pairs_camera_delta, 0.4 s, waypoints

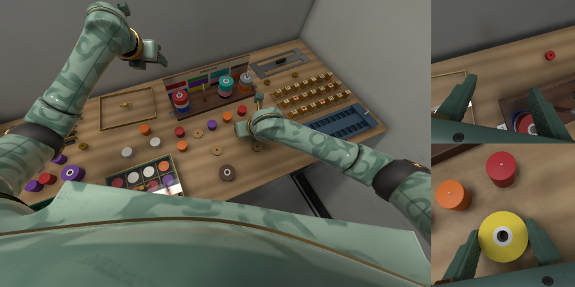R 109 -59 636, -12 -6 99, 97 -20 10, 55. L -204 -268 559, 9 -15 98, 99 12 -7, 65. Base. Camera 568, 0 -43 -90

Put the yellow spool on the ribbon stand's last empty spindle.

R: position x=+0 y=-4 z=-9 rotation rx=+0.0 ry=+0.2 rz=+0.4 grip=-5 | L: position x=+0 y=+0 z=-1 rotation rx=+0.4 ry=-0.2 rz=+0.0 | base forward=+0 left=+0 turn_left=+0.0
